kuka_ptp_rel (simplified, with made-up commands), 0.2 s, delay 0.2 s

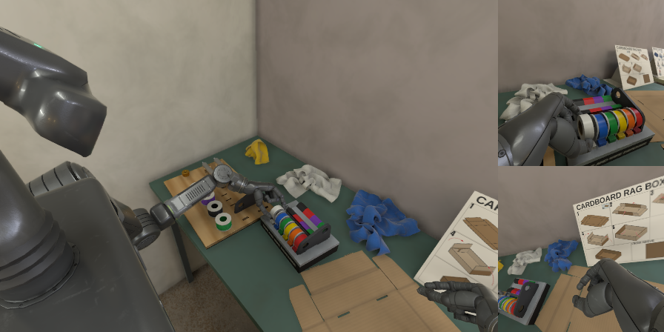R joints 30 45 -16 96 74 -68 49, 520 -237 209, -5 78 -62, 95 -14 -26, 3, tips 15 33 124, 16 60 125, 6 44 74, -10 40 66, -21 39 60. L joints 14 24 0 85 76 -59 -10, 511 208 85, 4 -72 -70, -97 15 -21, 28, tips 15 -17 124, 15 -75 125, 7 -45 63, -10 -42 56, -22 -42 51. Torso joints 380. Base. Camera 71 -235 741, 48 64 -60, 79 -61 -3

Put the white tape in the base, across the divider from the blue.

L: PTP_REL {A1 -0.50, A2 -0.67, A3 -0.05, A4 -0.18, A5 0.30, A6 0.55, A7 -0.55}
L: GRIP(12.2)
